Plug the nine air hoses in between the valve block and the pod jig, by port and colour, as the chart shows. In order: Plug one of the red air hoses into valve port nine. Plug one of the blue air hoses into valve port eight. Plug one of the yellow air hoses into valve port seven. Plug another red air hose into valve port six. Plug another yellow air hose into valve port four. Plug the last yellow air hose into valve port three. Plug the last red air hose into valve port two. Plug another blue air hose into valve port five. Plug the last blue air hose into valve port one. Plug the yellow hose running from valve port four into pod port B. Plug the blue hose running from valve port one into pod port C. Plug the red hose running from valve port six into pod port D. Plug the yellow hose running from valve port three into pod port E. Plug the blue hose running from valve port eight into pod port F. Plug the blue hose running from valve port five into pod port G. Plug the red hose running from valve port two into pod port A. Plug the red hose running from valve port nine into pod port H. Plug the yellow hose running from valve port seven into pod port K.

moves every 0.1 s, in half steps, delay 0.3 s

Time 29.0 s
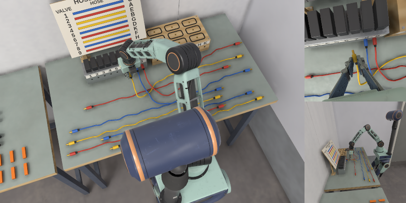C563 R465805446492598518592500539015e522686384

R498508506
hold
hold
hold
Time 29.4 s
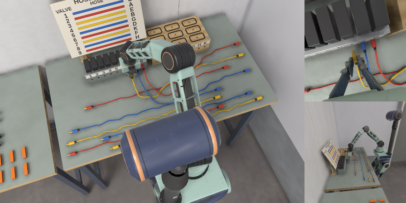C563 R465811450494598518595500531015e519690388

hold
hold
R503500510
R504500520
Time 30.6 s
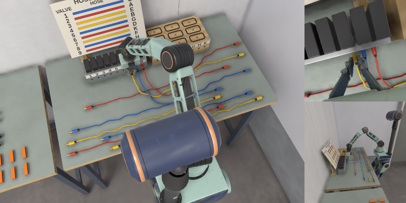C563 R465811457494598518595500531015e519694391

R498500506
R502500494
R503498492
R503498492
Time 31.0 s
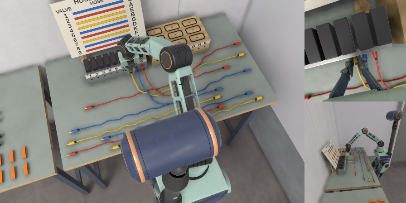C563 R464811459495598517595500531015e518696393

hold
hold
R501498496500500500511
R500498500
hold
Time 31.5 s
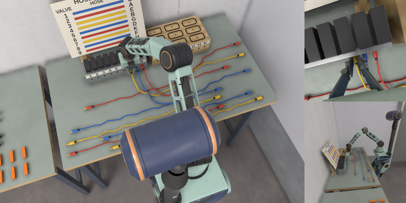C563 R464812459494598519595500531015e518695392

R500496500
R501480498
R498460495500496500500
R486448485500484500500e517480487
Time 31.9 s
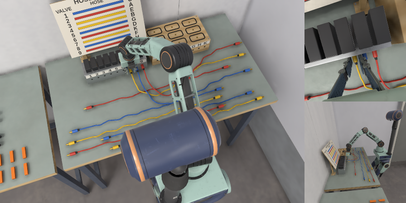C563 R464811459494598519595500531026e518695392

R472446471500470500500
R453454458500458500500
R435466444498446499500
R427478435498442499500
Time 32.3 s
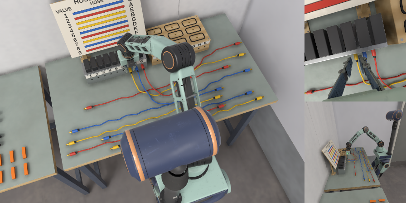C563 R463804457493598519593500536026e520691389

R427486435500444500500
R427490435499442502500
R427496435499442502500
R427500435500444500500
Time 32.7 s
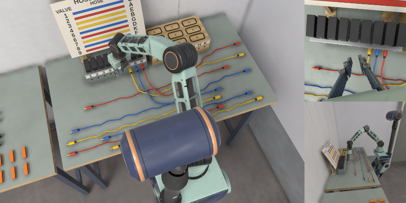C563 R450796446487598515574500568026e521688387

R425504434498444499500e477526517
R426508432497442501500e473534523
R429512435499444502500e468534519
R428518433499442502500
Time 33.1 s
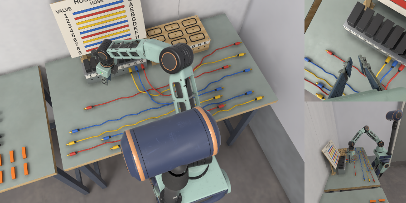C563 R434795431482598508538499592026e517690387

R430524438499444502500
R444530449500454500500
R458532462500468500500
R476526479499484502500
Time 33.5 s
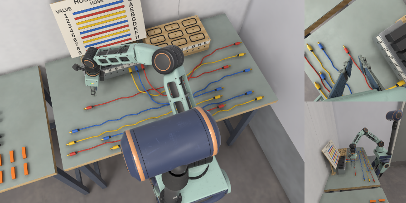C563 R418797417480598499496500600026e510698391

R490518492
R499510497
hold
R500500500500500500500
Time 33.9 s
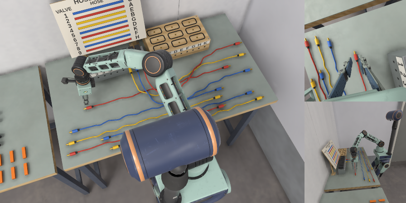C563 R409804408482598494470500596026e502705393

hold
R502502501
R506520502
R509540503500498500500
R509552503
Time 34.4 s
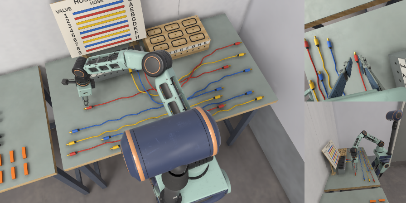C563 R408805408481598494470500595026e502706394

R509554503
R504542499
R503528499
R502516501
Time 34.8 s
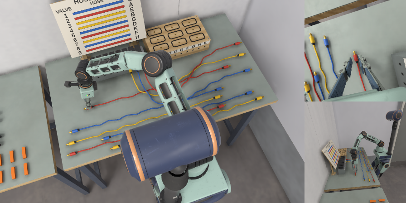C563 R410812409481598494469500595026e501708395

R499508502
hold
R500502500
hold
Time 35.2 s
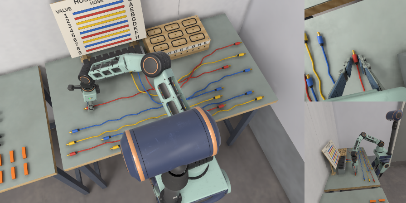C563 R411819409481598494469500595026e500711396

R500502500
R500502500500500500474
hold
hold
hold
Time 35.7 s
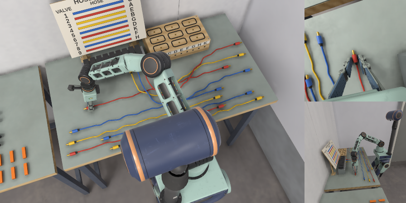C563 R411820409481598494469500595026e500711396

hold
hold
hold
hold
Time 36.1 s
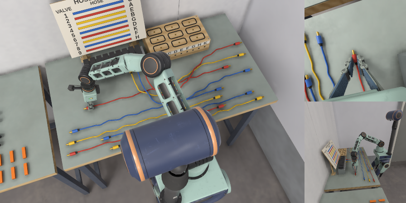C563 R411820409481598494469500595015e500711396

R496478499500506500500e507492498
R496450499500514500500
R501420503500530500500
R506404506500546500500
R521400513500552500500
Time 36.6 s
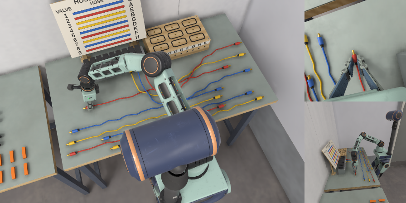C563 R410817409481598495472500596015e501711396

R537408521499554497500
R557424532499554497500
R570440541498554499500
R584464550500554500500
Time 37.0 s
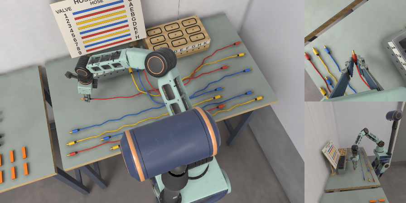C563 R414796411480598502506499600015e505697389

R589486556501554498500e543468479
R586510557499554497500
R585524561499554497500
R579538559501554498500
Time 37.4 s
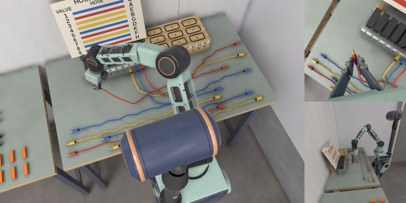C563 R430785420481598509545500589015e515684380

R571550558501554498500
R561562561501554498500
R548568557501550498500
R532566549503538499500
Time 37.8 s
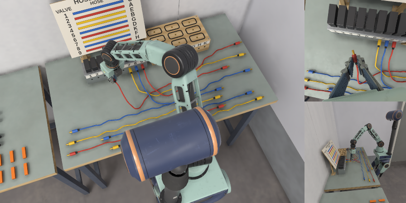C563 R448792433487598515578500563015e520682378

R514558539503524499500
R504542525502512501500
R499528515
R499514508
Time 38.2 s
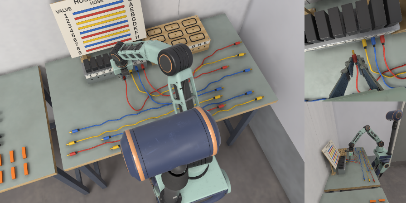C563 R457806445493598518594500535015e517687384

R499508504
hold
hold
hold
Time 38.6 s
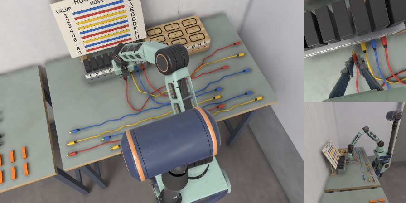C563 R457811448494598519595500531015e514691387

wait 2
R501500511
R502500520
R500500523
R497500522
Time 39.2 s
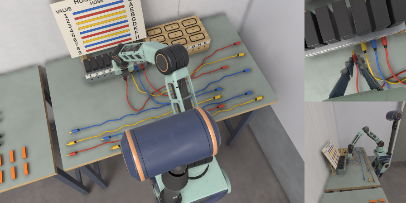C563 R457811448494598519595500532015e514691387

R492500523
R492500525
R490500530
R489500532
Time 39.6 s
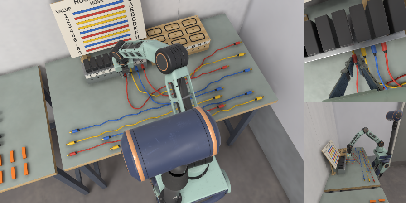C563 R457811453494598519595500532015e514694390

R490500528
R492500523e504508508
R498500506
R502500494
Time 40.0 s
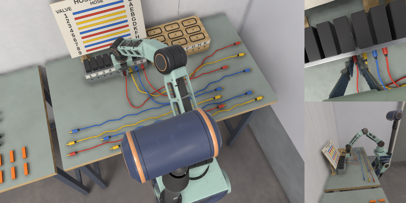C563 R455811456495598517595500531015e513697392

R503500492
R503498492
hold
hold
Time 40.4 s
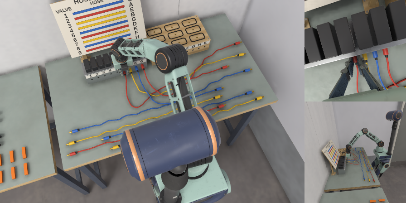C563 R455812456493598519595500531015e514696392

R501498496498500499511
R500498500
hold
R497498501
R499480497
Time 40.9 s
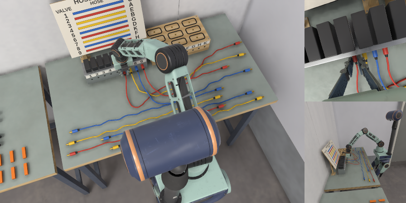C563 R456811456494598519595500531023e514696392

R501458492500498500500
R499446472500486500500
R497448448500474500500
R494456420500460500500
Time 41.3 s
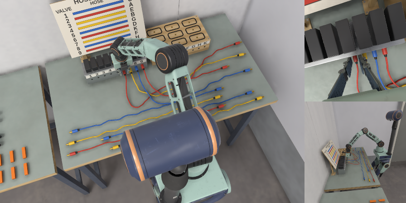C563 R455808456494598519595500532026e514696391

R492466396500450500500
R491476385500446500500
R492484383498446499500
R492492383498446499500e529470466
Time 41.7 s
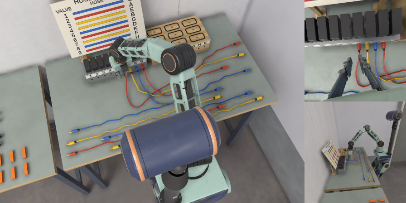C563 R454798442489598517585500553026e519686384

R489496384498446499500e527476471
R490498382498444499500
R489500384498446499500
R492502383498446499500
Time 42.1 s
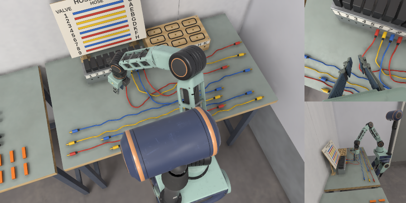C563 R452795417484598512557499582026e526677374

R492506383497446501500
R490510380496446501500
R491512385496446499500e499502504
R490518387498446499500e492506510
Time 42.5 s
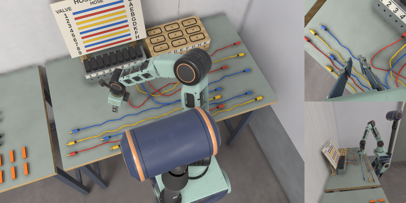C563 R450795391481598505520498598026e529672366

R492524389498448499500
R492528406498458499500
R493528434497474501500
R498524463497488501500
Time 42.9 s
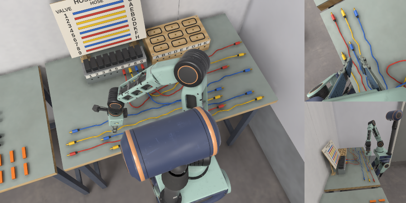C563 R448799366481598497479499598026e528672365

R500520483
hold
R500502500
hold
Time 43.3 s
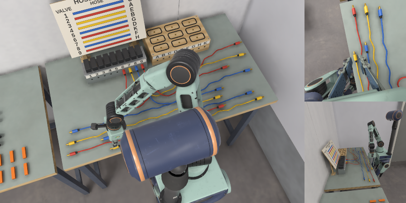C563 R447804353482598493463500593026e522673366

R500500500500498500500
hold
R500500500500500500500
R500504500
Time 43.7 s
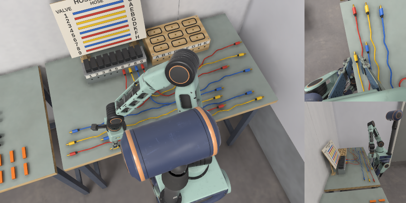C563 R447805353481598493463500593026e521674367

R504520499500504500500
R509538499500506500500
R511550498500506500500
R510554497500504500500
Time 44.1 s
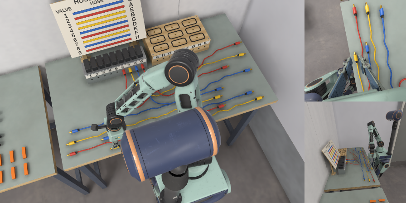C563 R447806353481598493463500593026e521674367

R506544500
R504528499
R502516501
R500508500
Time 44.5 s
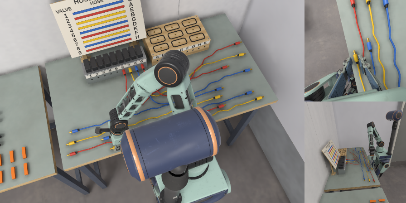C563 R449817353481598493466500594026e511677368

hold
hold
R500502500500500500474
hold
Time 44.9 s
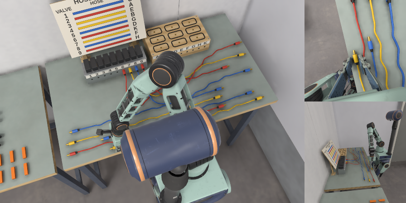C563 R450820353481598493466500594026e509677367

hold
hold
hold
hold
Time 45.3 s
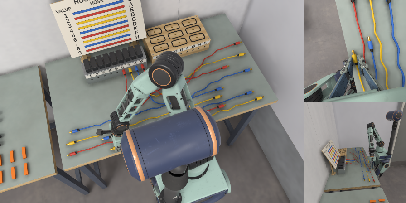C563 R450820353481598493466500594016e509677367

hold
hold
R501476504500506500500
R499450510500516500500
R498426531500532500500
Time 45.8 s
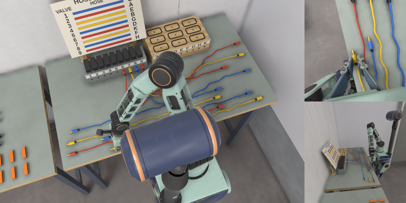C563 R450820353481598493466500594015e509677367

R494416555500546500500
R494422580498554499500
R490438598498556499500e532488486
R488460608500556500500e511500504
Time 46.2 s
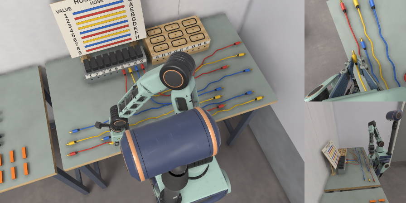C563 R449808357480598497483499599015e517673363

R487474616501558498500
R489486619501556498500
R489494619502556501500
R487504618504556501500
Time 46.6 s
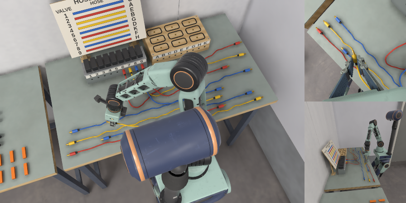C563 R447796382481598505530501596015e525670361

R487510616503556499500
R487520616503556499500
R486526614502556501500
R485536611504556501500e453550550
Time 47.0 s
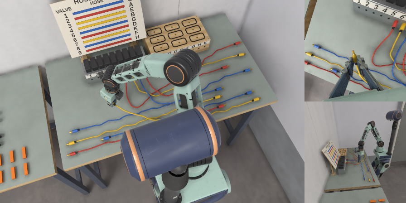C563 R445796407486598512566501575015e519675369

R484542607504554499500e451556549
R485546588503542499500
R486542565502524501500
R490534541504510501500
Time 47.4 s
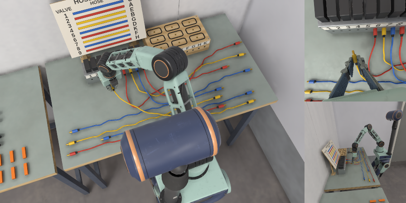C563 R442802429491598516589500547015e512683377

R494524523
R496514511502500501500
R498506506
R499502502
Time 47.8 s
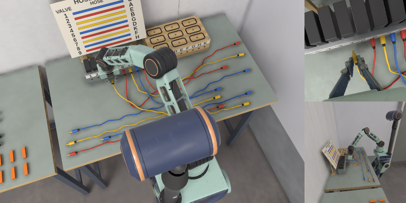C563 R440810441494598518595500532015e504693385

hold
hold
R501500511
R501500522
R500502525
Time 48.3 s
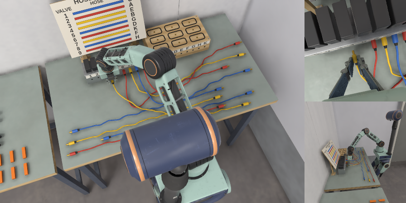C563 R439811442494598519595500532015e503695386

R497500522
R493500521
R490500524
R490500530
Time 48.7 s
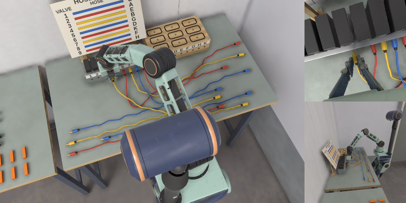C563 R440811447494598519595500532015e503697388

R489500532
R490500528503500503500
hold
R498500506
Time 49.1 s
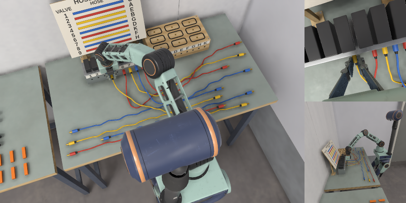C563 R438811450495598517595499532015e502701390

R500500494
R503498492
hold
R502498494
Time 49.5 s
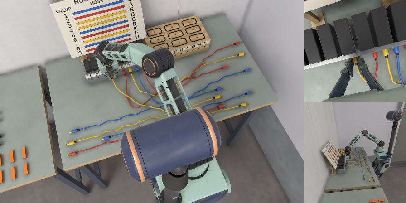C563 R438812451494598518595500531015e502701391

hold
R502498494500500500511
R501498496
R500498500
hold
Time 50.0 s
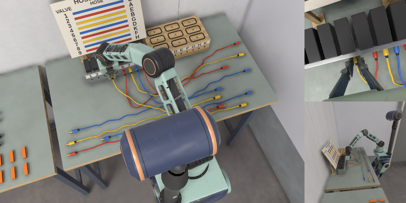C563 R438812451493598519595500532015e503700390

R497498501
R499480497
R498460493500498500500
R491448476500488500500
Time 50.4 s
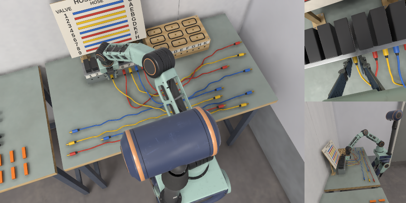C563 R438811451493598519595500532026e503700390

R478446452500474500500
R462454426501462498500
R452466407498454499500e508472477
R447478397498448499500e507480481
